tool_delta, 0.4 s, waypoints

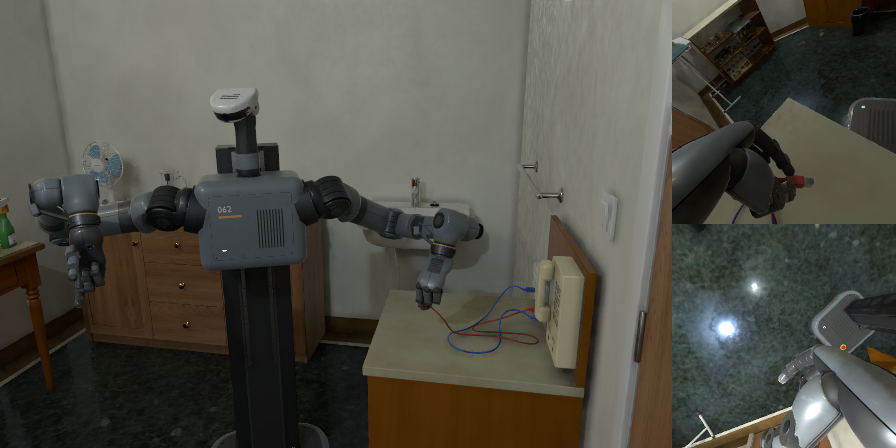R -541 387 997, 26 45 -85, -7 89 45, 41, tips 17 7 124, 27 85 125, 6 44 75, -13 40 67. L 227 563 1270, 6 96 28, 51 -27 82, 0, tips 16 -35 122, 24 -56 124, 6 -45 63, -14 -43 56. Base. Camera 661, -1 26 97, 100 3 0

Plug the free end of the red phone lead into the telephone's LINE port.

R500500500500500500499t500501500i500499500m500500500r500499500 L460507475488457523500t505485495i499517493m500500500r500500500 B500500500
